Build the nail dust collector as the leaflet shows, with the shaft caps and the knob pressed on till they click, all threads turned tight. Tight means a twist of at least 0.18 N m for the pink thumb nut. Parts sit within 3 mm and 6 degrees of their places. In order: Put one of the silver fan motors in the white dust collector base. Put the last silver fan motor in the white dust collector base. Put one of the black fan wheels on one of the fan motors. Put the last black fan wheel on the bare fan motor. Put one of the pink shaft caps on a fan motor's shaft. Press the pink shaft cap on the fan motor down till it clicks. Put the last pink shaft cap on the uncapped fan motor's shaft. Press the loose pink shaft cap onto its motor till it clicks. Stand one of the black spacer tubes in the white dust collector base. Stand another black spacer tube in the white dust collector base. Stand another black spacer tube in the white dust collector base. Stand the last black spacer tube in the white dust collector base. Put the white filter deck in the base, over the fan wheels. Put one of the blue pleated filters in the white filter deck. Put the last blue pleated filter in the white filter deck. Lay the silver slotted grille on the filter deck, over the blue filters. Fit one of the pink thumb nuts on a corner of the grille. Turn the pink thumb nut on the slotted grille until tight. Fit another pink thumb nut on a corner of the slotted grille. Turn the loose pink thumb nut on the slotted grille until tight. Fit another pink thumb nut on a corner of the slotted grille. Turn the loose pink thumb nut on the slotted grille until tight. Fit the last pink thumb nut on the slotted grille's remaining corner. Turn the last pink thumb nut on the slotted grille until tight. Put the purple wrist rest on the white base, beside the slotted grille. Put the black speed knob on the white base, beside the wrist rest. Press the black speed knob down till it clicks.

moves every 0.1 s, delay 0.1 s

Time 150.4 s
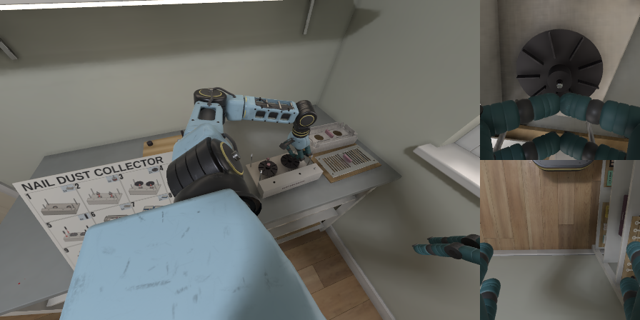C549 R586576253500600500470500595112t519434631i519566631m481566631r481434631e586532177 L560629371515599509450500587000t518507610i519493610m481494610r481506610e477563356 E572549

L497498499t500499499i500501499m500503498r500497498
L490496500499500501500t500505500i500495500m500495499r500504499
L480493502498500502500t500512501i500487501m500486500r500514500
L469491503497500504500t500516500i500483500m500481499r500519499
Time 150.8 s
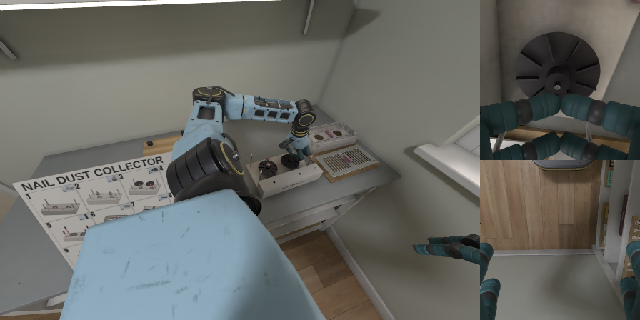C549 R586576253500600500470500595112t519434631i519566631m481566631r481434631e586532177 L559629371514599508450500587001t518509609i519492609m481492610r481508610e476562356 E572549

L462489504497500506500t500514500i500485500m500484500
L458487504496500507500i500491500
L457487505496500508500m500496500r500503500
L459487505496500507500r500501500
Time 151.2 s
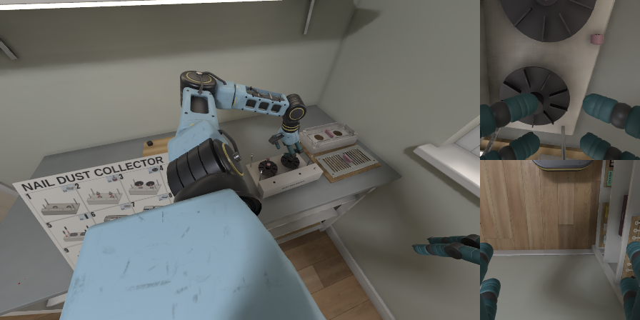C549 R586576253500600500470500595112t519434631i519566631m481566631r481434631e586532177 L545625373507600504450500587033t518525609i519476609m481475610r481525609e469549355 E572549

L462489504496500507500
L468491503497500505500
L476493502497500504500
L485495501
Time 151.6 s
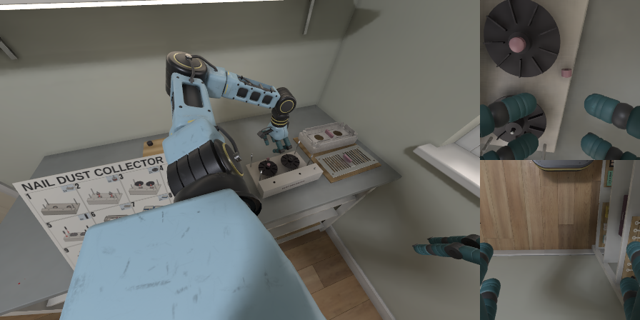C549 R586576253500600500470500595112t519434631i519566631m481566631r481434631e586532177 L535622375502600501450500587033t518525609i519475610m481475610r481525609e465541353 E572549

hold
hold
hold
hold
Lt500503504i500497504m500497504r500503504
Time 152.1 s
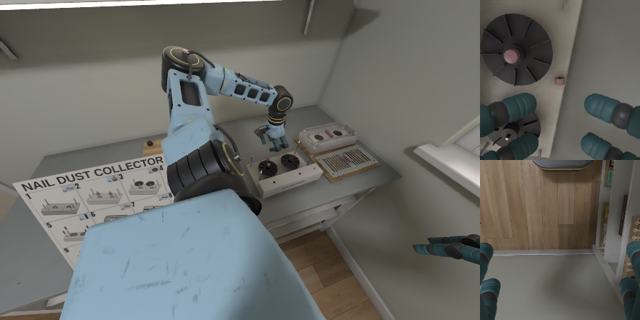C549 R586576253500600500470500595112t519434631i519566631m481566631r481434631e586532177 L532622375500600500450500587033t518525609i519475610m481475610r481525609e464539352 E572549

Lt500513514i500486514m500487514r500513514
Lt500526521i500471521m500472521r500528521
Lt500532517i500468518m500468518r500532518
Lt499527509i500473510m500473510r500527510
hold
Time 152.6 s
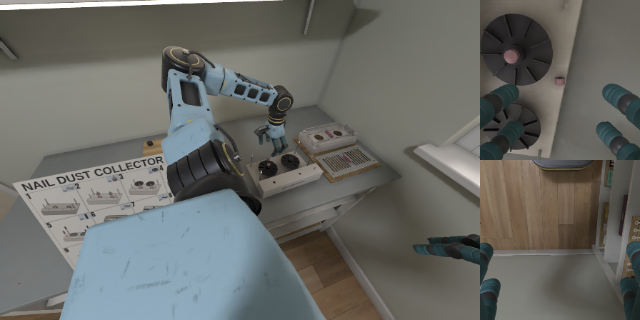C549 R586576253500600500470500595112t519434631i519566631m481566631r481434631e586532177 L532622375500600500450500587090t519554630i519448630m481448630r481552630e464539352 E572549

Lt500508500i500490500m500490500r500510500
hold
Lt500499500i500500499m500500499r500500501
L499500499501497500500t500488500i500512500m500512500r500488500
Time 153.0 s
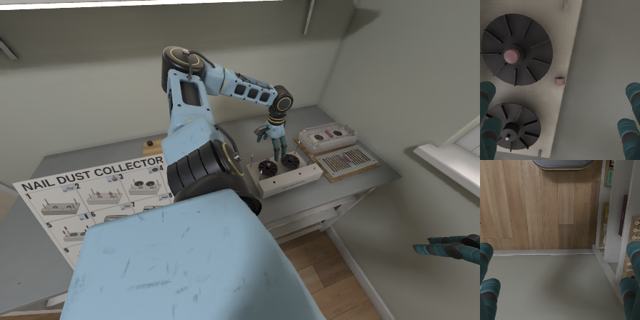C549 R586576253500600500470500595112t519434631i519566631m481566631r481434631e586532177 L532622375500600500450500587112t519566631i519435631m481435631r481565631e464539352 E572549

L499502500501493500500m500512500
L498503500501488500500t500489500i500512500m500512500
L498503501500485499500t500489500i500511500m500511500r500490500
L498503501500483499500t500489500i500511500m500511500r500489500
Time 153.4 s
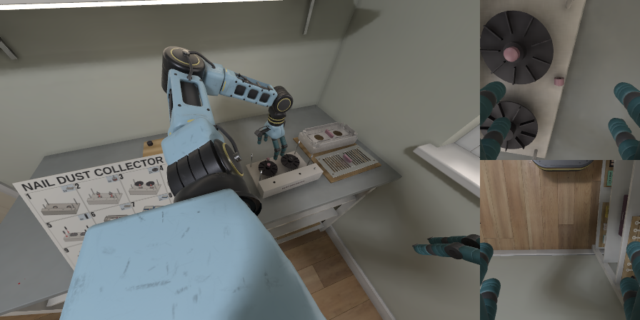C549 R586576253500600500470500595112t519434631i519566631m481566631r481434631e586532177 L532623375500600500443500582089t519553631i519447631m481447631r481553631e464539352 E572549

L499502501500482499500t500489500i500512500m500511500r500488500
L499502500501482500500t500489500i500511500m500511500r500489500
L499502500501482500500t500489500i500511500m500511500r500489500
L499502500501482500500t500489500i500512500m500511500r500489500
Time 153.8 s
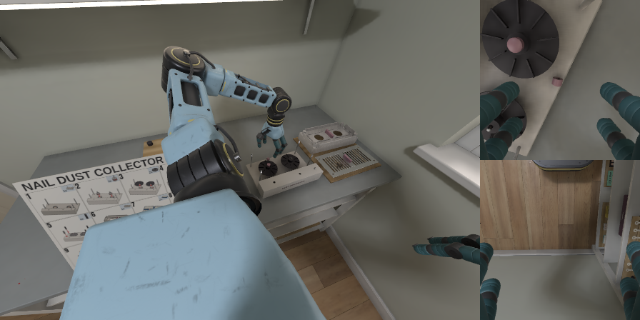C549 R586576253500600500470500595112t519434631i519566631m481566631r481434631e586532177 L532624376500600501427500569063t519539631i519460631m481459631r481541631e464539353 E572549

L498503500500482499500t500488500i500512500m500512500r500488500
L498503500500482499500t500488500i500512500m500512500r500488500
L498503500500482499500t500488500i500512500m500512500r500488500
L498502500501482500500t500494500i500506500m500506500r500492500
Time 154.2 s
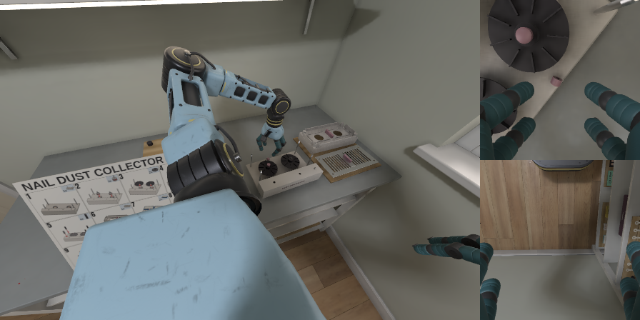C549 R586576253500600500470500595112t519434631i519566631m481566631r481434631e586532177 L531625376501600501416500554039t519527632i519471631m481471632r481530632e464539353 E572549

L499502500501481500500t500496500i500506500m500506500r500494500
L499502500501482500500t500497499i500504499m500504499r500496499
L499503500500482500500t500499500i500502500m500502500
L498503500500482500500i500502500m500502500r500498500
